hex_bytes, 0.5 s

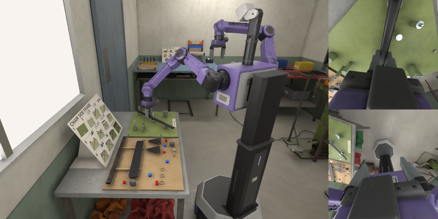R 388 238 1455, 0 100 0, 88 0 47, 94. L -114 648 1321, 0 100 0, 71 0 71, 21. Base. Camera 702, 0 41 91, 100 -1 0

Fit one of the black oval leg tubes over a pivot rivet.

8008008008008008000007FB8078118038088129D1800800800
